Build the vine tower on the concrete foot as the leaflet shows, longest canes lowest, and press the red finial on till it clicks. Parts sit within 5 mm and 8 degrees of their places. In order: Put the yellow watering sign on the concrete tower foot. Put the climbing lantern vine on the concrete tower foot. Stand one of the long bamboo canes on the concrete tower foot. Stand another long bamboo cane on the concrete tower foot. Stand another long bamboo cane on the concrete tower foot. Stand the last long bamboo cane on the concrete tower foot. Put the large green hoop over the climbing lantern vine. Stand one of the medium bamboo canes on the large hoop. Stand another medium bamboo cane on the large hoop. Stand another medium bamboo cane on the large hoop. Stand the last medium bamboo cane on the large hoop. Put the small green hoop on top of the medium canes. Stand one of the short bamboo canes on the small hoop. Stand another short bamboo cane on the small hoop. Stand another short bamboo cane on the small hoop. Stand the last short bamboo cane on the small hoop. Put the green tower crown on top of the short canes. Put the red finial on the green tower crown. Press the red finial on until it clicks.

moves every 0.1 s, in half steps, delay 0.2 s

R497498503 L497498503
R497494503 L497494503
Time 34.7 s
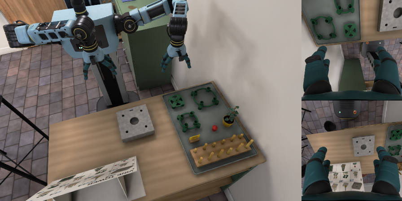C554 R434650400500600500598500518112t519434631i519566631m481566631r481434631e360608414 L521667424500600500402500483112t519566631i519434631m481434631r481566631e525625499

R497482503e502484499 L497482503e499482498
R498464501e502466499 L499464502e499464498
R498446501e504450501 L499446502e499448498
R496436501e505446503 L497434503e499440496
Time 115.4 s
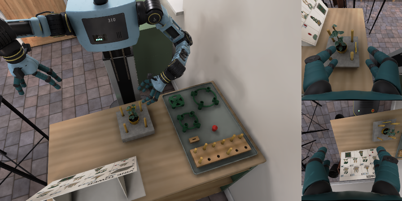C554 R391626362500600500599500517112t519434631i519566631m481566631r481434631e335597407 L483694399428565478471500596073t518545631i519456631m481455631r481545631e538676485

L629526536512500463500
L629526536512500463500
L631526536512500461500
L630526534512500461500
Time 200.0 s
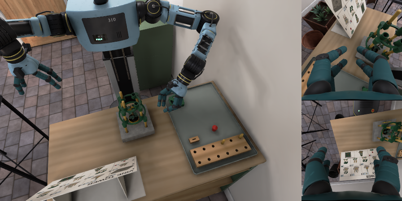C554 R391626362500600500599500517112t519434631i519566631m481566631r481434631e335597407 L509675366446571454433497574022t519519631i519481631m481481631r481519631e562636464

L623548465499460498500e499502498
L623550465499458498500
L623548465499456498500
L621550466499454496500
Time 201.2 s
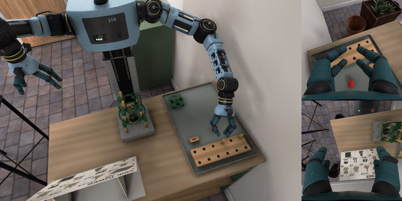C554 R391626362500600500599500517112t519434631i519566631m481566631r481434631e335597407 L573703346494571430400499507022t519519631i519481631m481481631r481519631e558644457

L502566499
L496540499
L496520501
hold
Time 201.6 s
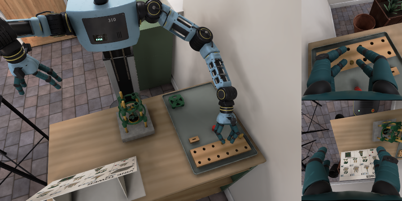C554 R391626362500600500599500517112t519434631i519566631m481566631r481434631e335597407 L579717345502570429400500497022t519519631i519481631m481481631r481519631e553651452

hold
hold
L496498499t500495500i500506500m500506500r500495500
L496500499
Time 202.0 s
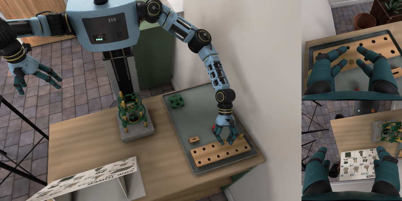C554 R391626362500600500599500517112t519434631i519566631m481566631r481434631e335597407 L579719345502570429400500497022t519519631i519481631m481481631r481519631e552652451

L496500499t500495500i500506500
Lt500495500i500506500m500506500r500495500
Lt500495500i500506500m500506500r500495500
Lt500495500i500506500m500506500r500495500
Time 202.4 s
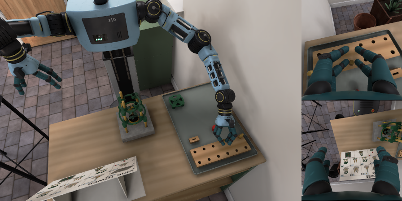C554 R391626362500600500599500517112t519434631i519566631m481566631r481434631e335597407 L578720344502570429400500497011t519514631i519487631m481486631r481515631e552652450

Lt500495500i500506500m500501500r500501500
Lt500495500i500505500m500500499
Lt500498499i500503498m500506497r500495498
Lt500496497i500507496m500512495r500489496
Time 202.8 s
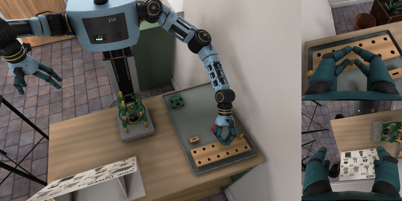C554 R391626362500600500599500517112t519434631i519566631m481566631r481434631e335597407 L578720344502570429400500497000t519508631i519493632m481488632r481514632e552652450

Lt500498498i500504497m500508497r500492497
L499494502i500504498r500493498
L499478502
L497456503e517474508
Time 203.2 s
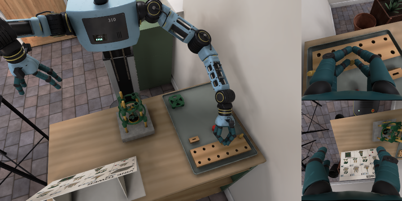C554 R391626362500600500599500517112t519434631i519566631m481566631r481434631e335597407 L578720344502570429400500497000t519507630i519494631m481489631r481513631e552652450

L493434504500504500500e523462516
L483420507500510500500
L462414513501524502500
L439412519501536502500
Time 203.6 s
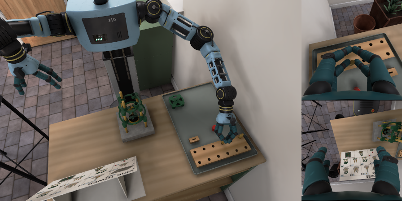C554 R391626362500600500599500517112t519434631i519566631m481566631r481434631e335597407 L578712344502570429400501498000t519507630i519494631m481489631r481513632e554649452

L416418526501546502500
L402426528500548500500
L390434531500550500500
L384438531500550500500
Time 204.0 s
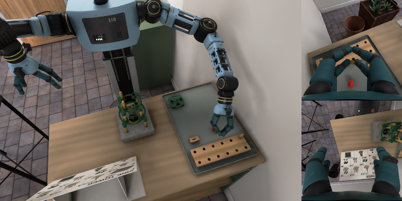C554 R391626362500600500599500517112t519434631i519566631m481566631r481434631e335597407 L567698347487571430402500518000t519507630i519494631m481489631r481513632e559642458

L379442534501550502500
L377442535501548502500t500499500
L375444535501546502500
L374444533501544502500
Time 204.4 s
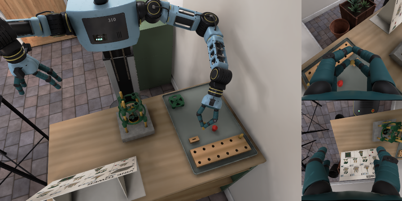C554 R391626362500600500599500517112t519434631i519566631m481566631r481434631e335597407 L547688353469571437411501545000t519507630i519494631m481489631r481513632e561638463

L372444534501542502500
L372444534501538502500t500498499
L373446536501536502500e499494482
L372446534501534502500
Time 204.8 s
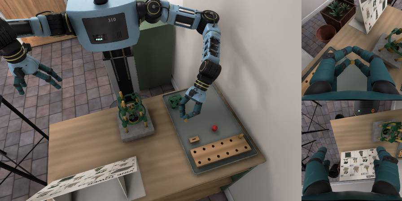C554 R391626362500600500599500517112t519434631i519566631m481566631r481434631e335597407 L526678359454571446424501565000t519508631i519494631m481489631r481513632e562636464

L373446536501534502500
L373444536501532502500
L373444536501528502500
L374444533500526500500
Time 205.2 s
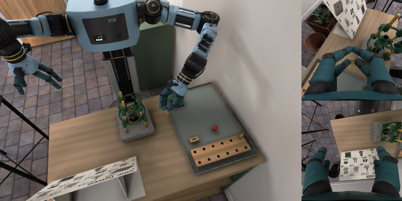C554 R391626362500600500599500517112t519434631i519566631m481566631r481434631e335598407 L504669365445571456438500579000t519508631i519494631m481489631r481513632e561635461

L374448533500522500500
L381456534501520502500
L404476529499514502500
L433494521
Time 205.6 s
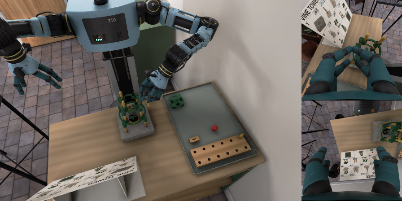C554 R391626362500600500599500517112t519434631i519566631m481566631r481434631e335597407 L482660371439571465451500587000t519508631i519494631m481489631r481513632e559637453

L465504514
hold
hold
hold
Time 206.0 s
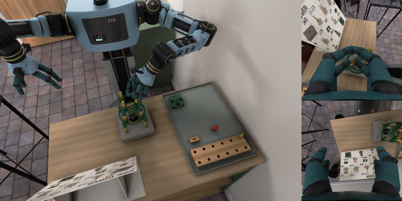C554 R391626362500600500599500517112t519434631i519566631m481566631r481434631e335598407 L471659374437571468455500589000t519508631i519494631m481489631r481513632e556639447

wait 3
L501500502
hold
hold
L502502499502500501500
L503504497505500503500
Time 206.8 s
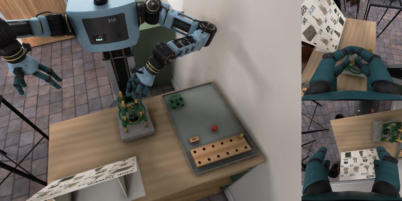C554 R391626362500600500599500517112t519434631i519566631m481566631r481434631e335598407 L471659374437570468455500589000t519508631i519494631m481489631r481513632e556639447

L503506497507500504500
L503510497507500504500
L502516499507500502500
L502522499
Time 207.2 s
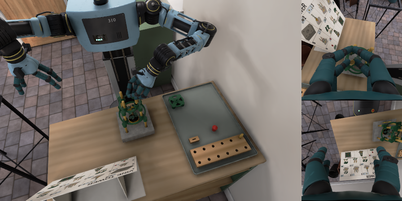C554 R391626362500600500599500517112t519434631i519566631m481566631r481434631e335598407 L471660373436570470455497589000t519508631i519494631m481489631r481513632e556639446

L501528502
L499530502
L499522502500500500500
hold
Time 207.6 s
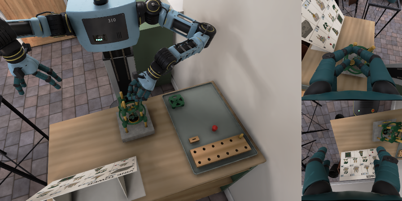C554 R391626362500600500599500517112t519434631i519566631m481566631r481434631e335598407 L472664373435571472455494589000t519508631i519494631m481489631r481513632e555641446

hold
hold
L501498502t500499499i500502499m500506498r500494498
Lt500504500i500496500m500500499r500499499
Lt500510501i500489501m500494500r500504500
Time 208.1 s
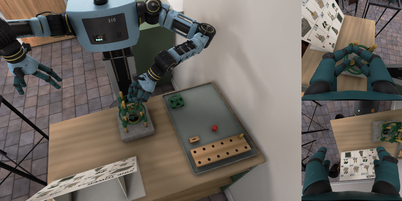C554 R391626362500600500599500517112t519434631i519566631m481566631r481434631e335598407 L472666373435571472455494589000t519508631i519494631m481489631r481513632e555641447

L501498502t500511501i500487501m500492500r500505500
Lm500492500r500506500
L499494502m500495500r500503500
L499476502m500498500
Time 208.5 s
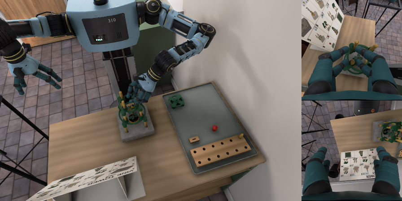C554 R391626362500600500599500517112t519434631i519566631m481566631r481434631e335598407 L472666373435571472455494589017t519517631i519485631m481484631r481517632e555641447

L503456503
L519442501500494500500e506474500
L541444497500486500500e515468517
L574462491500472500500
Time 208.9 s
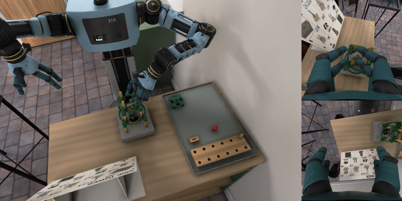C554 R391626362500600500599500517112t519434631i519566631m481566631r481434631e335598407 L472661373435571472455494589022t519519631i519481632m481481631r481519632e555640446

L603486490498462501500
L621510487498454501500
L627526487498452499500
L625536486499452498500
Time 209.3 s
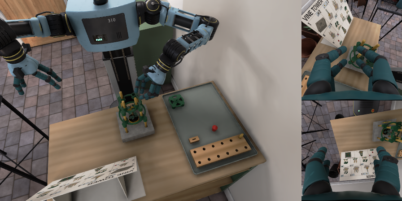C554 R391626362500600500599500517112t519434631i519566631m481566631r481434631e335597407 L485656371441570461440494580022t519519631i519481632m481481631r481519632e559635452

L622540484499452498500
L622542484499452498500
L622542484499452496500
L623542486499452496500
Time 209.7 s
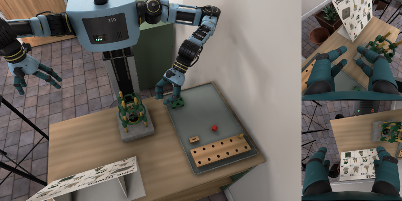C554 R391626362500600500599500517112t519434631i519566631m481566631r481434631e335597407 L507662367454570445420495560022t519519631i519481632m481481631r481519632e563631466

L621544487499450496500
L622544484499450498500
L620542483499450498500
L622542482499452498500
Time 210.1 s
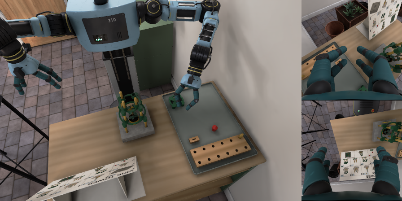C554 R391626362500600500599500517112t519434631i519566631m481566631r481434631e335597407 L529670364473571435406496535023t519519631i519481632m481481631r481519632e563627474

L620542485499452496500
L620544485501450496500
L620544483501450496500
L620544483501450498500
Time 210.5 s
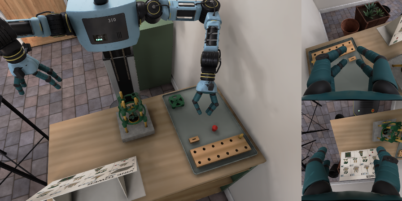C554 R391626362500600500599500517112t519434631i519566631m481566631r481434631e335597407 L551677361493571429400497507023t519519631i519481632m481481631r481519632e563627475

L619544481499450498500
L619546481499450496500e494530462
L617550481499450496500
L614556483501450496500
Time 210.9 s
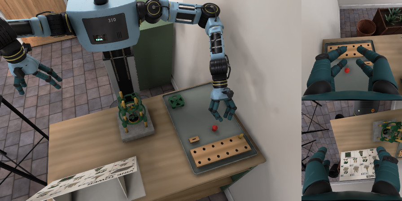C554 R391626362500600500599500517112t519434631i519566631m481566631r481434631e335597407 L573685357514571431403497477023t519519631i519481632m481481631r481519632e563631472

L608566484501450496500
L599578483501450496500
L585590484501452496500
L557596490501464498500
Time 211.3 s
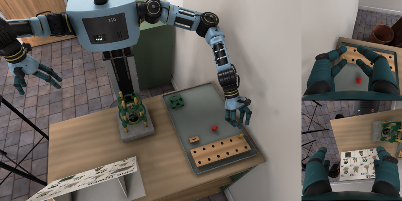C554 R391626362500600500599500517112t519434631i519566631m481566631r481434631e335597407 L594695354534571438413499451023t519519631i519481632m481481631r481519632e561638463

L530596496499476498500
L508584500
L498568501
L494544502
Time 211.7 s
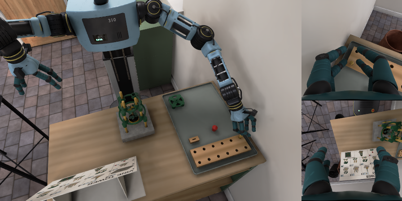C554 R391626362500600500599500517112t519434631i519566631m481566631r481434631e335597407 L604712352546571447425499434023t519519631i519481632m481481631r481519632e555647451

hold
hold
hold
hold
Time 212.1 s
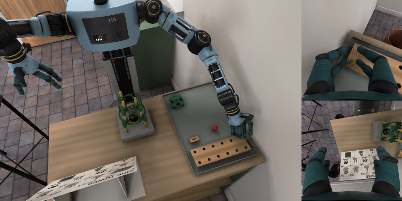C554 R391626362500600500599500517112t519434631i519566631m481566631r481434631e335597408 L604719352547571447425500433023t519519631i519481632m481481631r481519632e551652448

hold
hold
L496496501
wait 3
L498498501t500494500i500506500m500505500r500494500
L498500501
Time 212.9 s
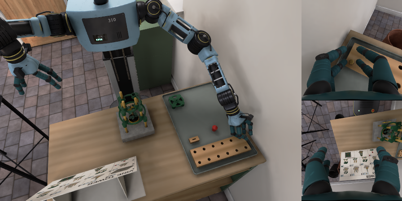C554 R391626362500600500599500517112t519434631i519566631m481566631r481434631e335597407 L604719352547571447425500433023t519519631i519481632m481481631r481519632e551652448

Lt500494500i500506500m500505500r500494500
Lt500494500i500506500m500506500r500494500
Lt500494500i500506500m500505500r500494500
L499498502t500494500i500506500m500503500r500496500
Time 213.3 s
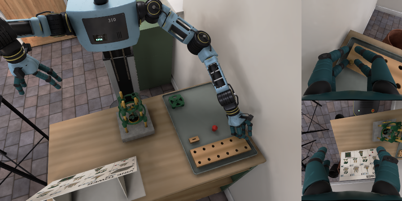C554 R391626362500600500599500517112t519434631i519566631m481566631r481434631e335597407 L604720352547571447425500433011t519513631i519486632m481485631r481513632e551652447

Lt500494499i500506499m500500499r500499499
Lt500498499i500504499m500505498r500494498
Lt500496497i500507496m500511496r500489495
L499496502t500499498i500504497m500508497r500492497
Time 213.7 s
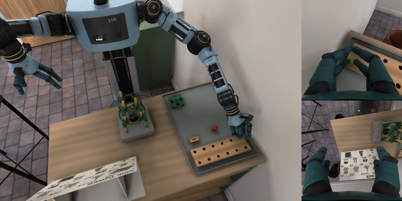C554 R391626362500600500599500517112t519434631i519566631m481566631r481434631e335597407 L604719352547571447425500433000t519506631i519492631m481486632r481512632e551652447

L499478502t500499499i500503498
L499456502m500507498e515476510
L497432503500506500500
L491420505500512500500
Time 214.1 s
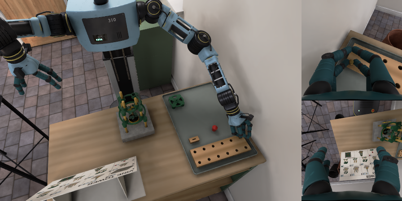C554 R391626362500600500599500517112t519434631i519566631m481566631r481434631e335597407 L604718352547571447425500433000t519507630i519494630m481487631r481511632e551652448

L481416507500526500500
L472418510500536500500
L462424513500544500500
L452430515500548500500
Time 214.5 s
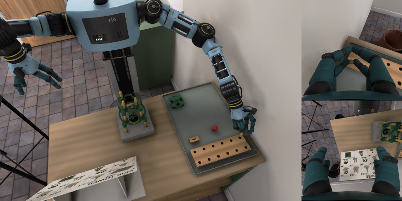C554 R391626362500600500599500517112t519434631i519566631m481566631r481434631e335597407 L602705352542571443420500440000t519507630i519494630m481487632r481511632e556645453

L443436518500550500500
L435442520501550502500
L429446520501550502500
L423450522501550502500
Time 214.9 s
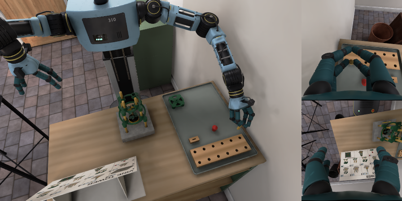C554 R391626362500600500599500517112t519434631i519566631m481566631r481434631e335597407 L594693355526571434407501464000t519507630i519494630m481487632r481511632e561638463

L419452523498550501500
L415456524498550501500
L411460525501550502500
L409462524501550502500
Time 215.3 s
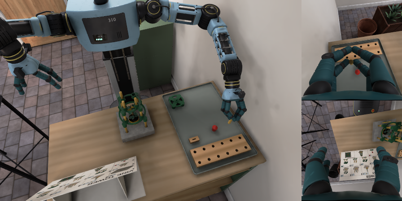C554 R391626362500600500599500517112t519434631i519566631m481566631r481434631e335597407 L581685358506571429400501492000t519507630i519494630m481487632r481511632e563632470

L405464525501550502500
L401466526501550502500
L397466527501550502500
L391468527501550502500
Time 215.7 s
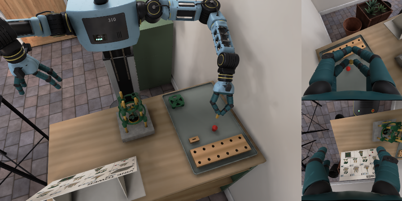C554 R391626362500600500599500517112t519434631i519566631m481566631r481434631e335597407 L565679362486571431402501521000t519507630i519494630m481487632r481511632e563627475

L387470528500550500500
L383470529500550500500
L378470532501550502500
L374468533501548502500
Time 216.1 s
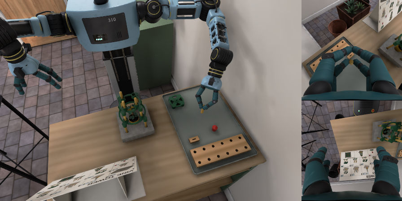C554 R391626362500600500599500517112t519434631i519566631m481566631r481434631e335597407 L546674367467571438412501548000t519507630i519494630m481487632r481511632e563625477

L370468532501548502500
L368468533499546502500
L368468533499544502500
L368468533501542502500
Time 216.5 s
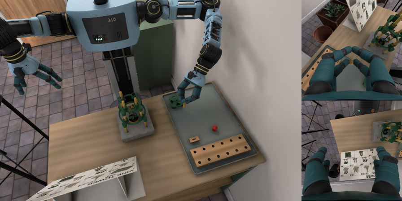C554 R391626362500600500599500517112t519434631i519566631m481566631r481434631e335597407 L524668373451571450429500570000t519507630i519494630m481487632r481511632e563625477

L368468533500540500500e496526449
L366468534501538502500e494526443
L366466534501536502500
L367468535501532502500
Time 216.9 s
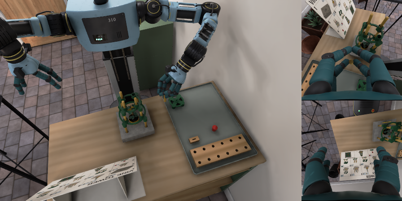C554 R391626362500600500599500517112t519434631i519566631m481566631r481434631e335597407 L502663379440571463448500585000t519507630i519494630m481487632r481511632e563629471

L369470535500530500500
L374478533498526501500
L399492526499518502500
L429506520499510502500
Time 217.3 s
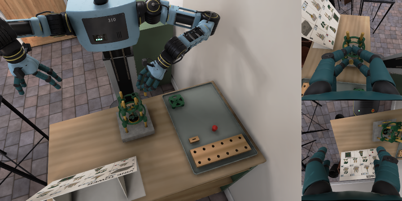C554 R391626362500600500599500517112t519434631i519566631m481566631r481434631e335597407 L479658385434571475465500594000t519507630i519494630m481487632r481511632e561634460

L462508513
hold
hold
L501500502
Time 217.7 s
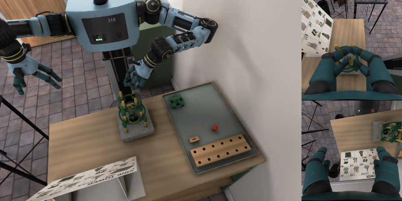C554 R391626362500600500599500517112t519434631i519566631m481566631r481434631e335597407 L467659388432571479471500596000t519507630i519494630m481487632r481511632e558637451

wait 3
L501500504
L503502503
hold
L501500502
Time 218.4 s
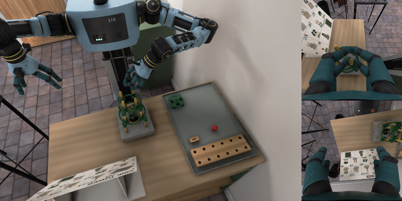C554 R391626362500600500599500517112t519434631i519566631m481566631r481434631e335597407 L467659388432570479471500596000t519507630i519494630m481487632r481511632e558638451

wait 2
L499506502499500498500
L499512504498500499500
L499522504
L499526504498500499500
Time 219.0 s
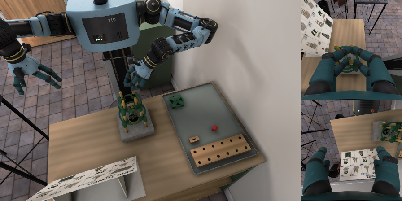C554 R391626362500600500599500517112t519434631i519566631m481566631r481434631e335597407 L467659388432571479471500596000t519507630i519494630m481487632r481511632e558638451

L499528502
L499526502
L501518502
hold
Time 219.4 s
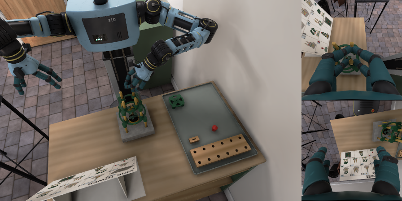C554 R391626362500600500599500517112t519434631i519566631m481566631r481434631e335597407 L467663388433571478471501596000t519507630i519494630m481487632r481511632e558639452

hold
hold
hold
Lt500499500i500501500m500506498r500494498
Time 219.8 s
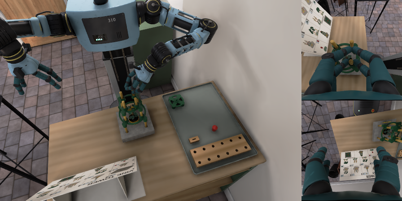C554 R391626362500600500599500517112t519434631i519566631m481566631r481434631e335597407 L467666388433571478471502596000t519507630i519494630m481487632r481511632e558639453

L499496502t500505500i500496500m500501498r500500498
Lt500510501i500490501m500496499r500506499
Lt500511501i500488501m500495500r500508500
L501498502m500494500r500508500
L501496502t500505500i500494500r500506500
L501478502t500515500i500485500m500485500r500515500
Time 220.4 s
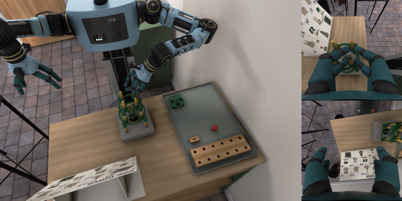C554 R391626362500600500599500517112t519434631i519566631m481566631r481434631e335597407 L467665388433571478471502596013t519515631i519486631m481484631r481515631e558639453

L501460504t500525500i500474500m500475500r500525500
L513456509499500498500t500534500i500465500m500466500r500534500
L528472517502500493500m500473499
L554504528504500486500m500483499r500517499
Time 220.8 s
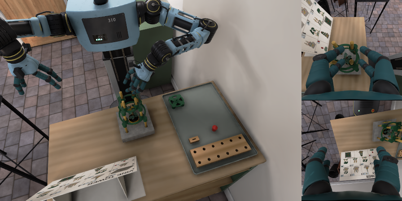C554 R391626362500600500599500517112t519434631i519566631m481566631r481434631e335597407 L467662388433571478471502596043t519531632i519471632m481471632r481529631e558639452

L575538539508502477500i500493499
L589566543510502470500
L594580546512500468500
L594586546513500465500
